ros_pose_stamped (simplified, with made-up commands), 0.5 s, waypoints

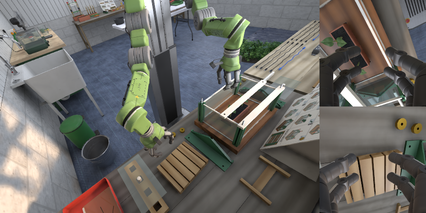R 429 -418 110, 0 29 -96, -2 96 29, 49, tips 18 -33 147, 18 32 147, -18 32 146, -18 -32 147. L 436 0 196, 1 -1 -100, -87 49 -1, 37, tips 18 27 146, 18 -27 147, -18 -27 146, -18 27 146. Base. Camera 751 -569 661, -64 36 -68, 61 77 -17
right_pose: {position: {x: 0.4290, y: -0.4179, z: 0.1101}, orientation: {x: -0.008, y: 0.989, z: 0.144, w: 0.003}}
right_gripper: {position: 0.0489}
right_thumb: {thumb_x: 0.0184, thumb_y: -0.0326, thumb_z: 0.1466}
right_index: {index_x: 0.0184, index_y: 0.0323, index_z: 0.1465}
right_middle: {middle_x: -0.0184, middle_y: 0.0320, middle_z: 0.1464}
right_ring: {ring_x: -0.0184, ring_y: -0.0321, ring_z: 0.1467}
left_pose: {position: {x: 0.4358, y: 0.0003, z: 0.1964}, orientation: {x: -0.504, y: 0.864, z: -0.004, w: 0.001}}
left_gripper: {position: 0.0373}
left_thumb: {thumb_x: 0.0183, thumb_y: 0.0266, thumb_z: 0.1465}
left_index: {index_x: 0.0184, index_y: -0.0267, index_z: 0.1467}
left_middle: {middle_x: -0.0184, middle_y: -0.0267, middle_z: 0.1464}
left_ring: {ring_x: -0.0184, ring_y: 0.0271, ring_z: 0.1461}
base: {forward: 0.0000, left: 0.0000, turn_left: 0.000}

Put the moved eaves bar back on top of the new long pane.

right_pose: {position: {x: 0.4288, y: -0.4176, z: 0.1100}, orientation: {x: -0.008, y: 0.989, z: 0.145, w: 0.003}}
right_gripper: {position: 0.0490}
right_thumb: {thumb_x: 0.0184, thumb_y: -0.0322, thumb_z: 0.1470}
right_index: {index_x: 0.0184, index_y: 0.0322, index_z: 0.1466}
right_middle: {middle_x: -0.0184, middle_y: 0.0324, middle_z: 0.1465}
right_ring: {ring_x: -0.0184, ring_y: -0.0325, ring_z: 0.1467}
left_pose: {position: {x: 0.4708, y: -0.0008, z: 0.2050}, orientation: {x: -0.071, y: 0.998, z: -0.003, w: -0.002}}
left_gripper: {position: 0.0378}
left_thumb: {thumb_x: 0.0182, thumb_y: 0.0266, thumb_z: 0.1464}
left_index: {index_x: 0.0184, index_y: -0.0273, index_z: 0.1466}
left_middle: {middle_x: -0.0184, middle_y: -0.0266, middle_z: 0.1464}
left_ring: {ring_x: -0.0184, ring_y: 0.0273, ring_z: 0.1460}
base: {forward: 0.0000, left: 0.0001, turn_left: 0.000}
